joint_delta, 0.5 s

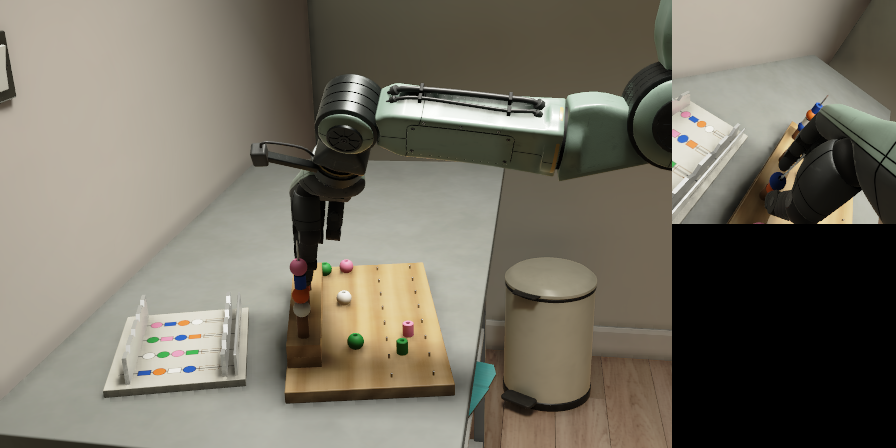R joints 18 4 93 -32 -78 77, 523 -240 117, 17 2 -99, -1 -100 -2, 16, tips 19 31 149, 20 80 150, 9 52 80, -13 51 72. Torso joints 829. Camera 587 813 567, -10 -93 -35, -99 12 -5

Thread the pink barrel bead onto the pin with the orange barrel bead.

R489478534473441574494t501505500i501496500m499501509r500498507
